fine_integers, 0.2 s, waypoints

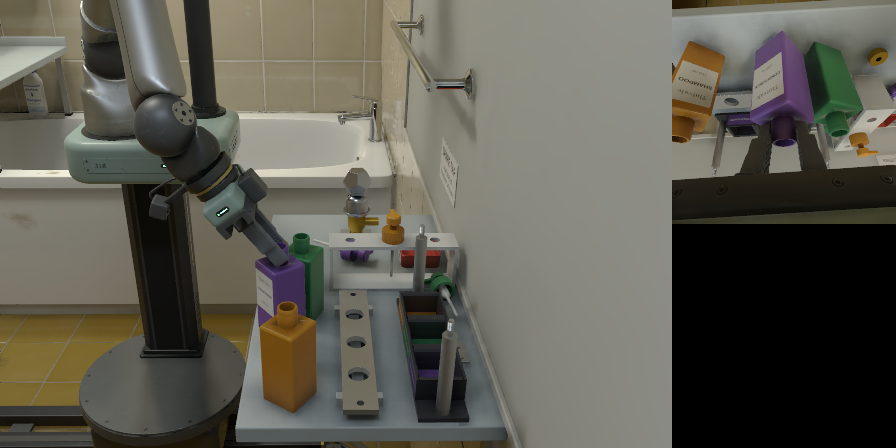R 541 349 151, -2 59 -80, -100 -4 0, 25. Camera 1324 417 572, -90 1 -44, 1 100 0
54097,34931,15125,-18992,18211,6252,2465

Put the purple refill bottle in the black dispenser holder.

55503,36960,17425,-18179,18856,5984,1573
